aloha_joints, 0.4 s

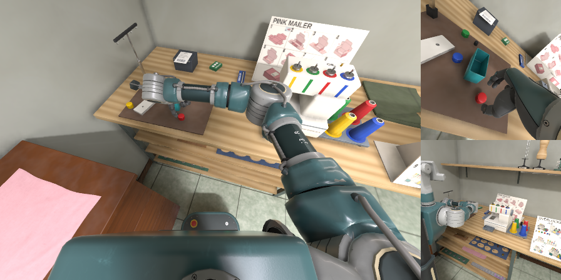R joints 79 1 -89 82 43 -96 100, 569 141 69, 0 0 -100, 94 -35 0, 50, tips 15 15 125, 24 79 125, 7 80 125, -10 40 66, -21 39 60. Torso joints 637. Base. Head 0 59. Camera 122 0 543, 51 0 -86, 0 -100 0
[1.382, 0.015, -1.558, 1.431, 0.745, -1.678, 1.746, 0.52, 0.015, 0.015, 0.125, 0.024, 0.079, 0.125, 0.007, 0.080, 0.125, -0.010, 0.040, 0.066, -0.021, 0.039, 0.060, 0.637, 0.000, 0.000, 0.000, -0.001, 1.027]

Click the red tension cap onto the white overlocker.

[1.370, 0.008, -1.563, 1.418, 0.736, -1.675, 1.755, 0.52, 0.015, 0.015, 0.125, 0.024, 0.080, 0.125, 0.007, 0.080, 0.125, -0.010, 0.040, 0.066, -0.021, 0.039, 0.060, 0.637, 0.000, 0.000, 0.000, -0.001, 1.027]
